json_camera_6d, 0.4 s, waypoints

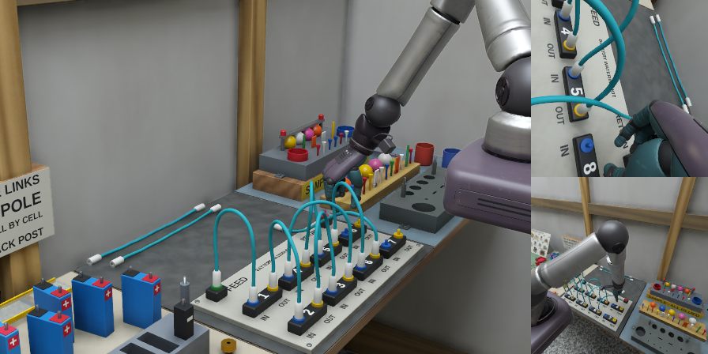R 182 65 1613, 16 87 46, -97 23 -9, 12, tips 15 28 124, 15 66 125, 6 43 74, -10 40 66, -21 39 60. Base. Camera 714, 3 -94 -35
{"arm": {"position": [0.182, 0.065, 1.613], "rotation": [0.182, 0.434, -0.882, -0.970, 0.225, -0.090], "gripper": 0.012, "thumb": [0.015, 0.028, 0.124], "index": [0.015, 0.066, 0.125], "middle": [0.006, 0.043, 0.074], "ring": [-0.010, 0.040, 0.066], "little": [-0.021, 0.039, 0.060]}, "base": [0.000, 0.000, 0.000]}

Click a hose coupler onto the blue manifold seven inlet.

{"arm": {"position": [0.097, 0.058, 1.663], "rotation": [0.517, 0.584, -0.626, -0.847, 0.245, -0.471], "gripper": 0.012, "thumb": [0.015, 0.028, 0.124], "index": [0.015, 0.066, 0.125], "middle": [0.006, 0.043, 0.074], "ring": [-0.010, 0.040, 0.066], "little": [-0.022, 0.039, 0.059]}, "base": [0.000, 0.000, 0.000]}
